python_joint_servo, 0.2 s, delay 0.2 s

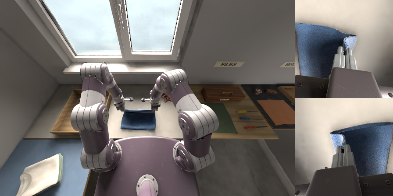R joints -21 30 38 90 0 21 111, 409 -53 901, 0 0 -100, -100 0 0, 4. L joints 3 37 23 106 1 14 87, 414 205 902, 1 0 -100, 100 0 1, 5. Torso joints 778. Base. Head 0 55. Camera 15 1 1643, 57 0 -82, 0 -100 0
right.servo_j([-0.371, 0.528, 0.667, 1.571, 0.000, 0.370, 1.942])
right.gripper.move(0.004)
left.servo_j([0.047, 0.642, 0.395, 1.851, 0.010, 0.244, 1.510])
left.gripper.move(0.005)
torso.move(0.778)
base.move(0.000, 0.000, 0.000)
head.move(0.000, 0.958)

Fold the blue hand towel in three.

right.servo_j([-0.460, 0.463, 0.799, 1.726, 0.016, 0.154, 2.015])
right.gripper.move(0.001)
left.servo_j([0.063, 0.589, 0.552, 2.002, 0.029, -0.003, 1.474])
left.gripper.move(0.000)
